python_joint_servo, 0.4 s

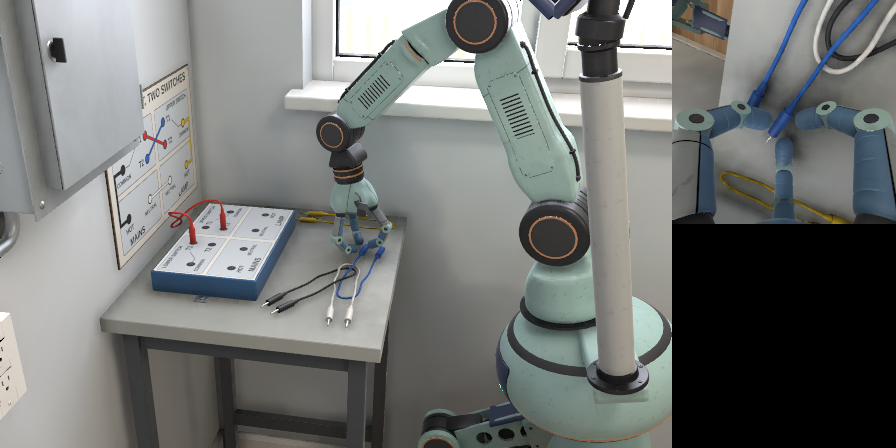R joints 17 8 118 2 53 -9, 325 -110 813, -20 2 -98, 97 -16 -20, 26, tips 0 -21 132, 18 10 133, -18 11 133. Torso joints 108. Base. Camera 167 1156 1465, 15 -89 -43, -99 -17 1
arm.servo_j([0.300, 0.144, 2.061, 0.035, 0.925, -0.162])
arm.gripper.move(0.026)
arm.move_thumb(0.000, -0.021, 0.132)
arm.move_index(0.018, 0.010, 0.133)
arm.move_middle(-0.018, 0.011, 0.133)
torso.move(0.108)
base.move(0.000, 0.000, 0.000)

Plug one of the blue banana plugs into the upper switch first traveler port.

arm.servo_j([0.300, 0.166, 2.077, 0.040, 0.883, -0.164])
arm.gripper.move(0.016)
arm.move_thumb(0.000, -0.016, 0.132)
arm.move_index(0.013, 0.007, 0.133)
arm.move_middle(-0.014, 0.008, 0.133)
